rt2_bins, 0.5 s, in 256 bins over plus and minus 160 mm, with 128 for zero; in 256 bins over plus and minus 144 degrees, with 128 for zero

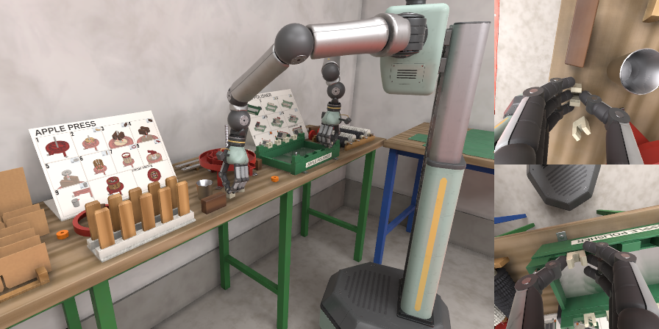R 326 -108 82, 4 3 -100, 43 90 4, 27, tips 0 -23 144, 23 18 146, 0 23 147, -23 18 146. L 538 446 43, 4 23 -97, 98 -19 -1, 9, tips 0 13 145, 23 -11 146, 0 -14 147, -23 -10 146. Base. Camera 41 1343 499, 41 -85 -34, -90 -43 -1

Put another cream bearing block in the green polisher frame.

0 128 128 134 128 128 128 175 128 122 128 128 134 128 128 132 127 128 134 128 105 78 178 125 128 127 255 128 129 128 128 128 128 128 128 128 128 128 128 128 128 128
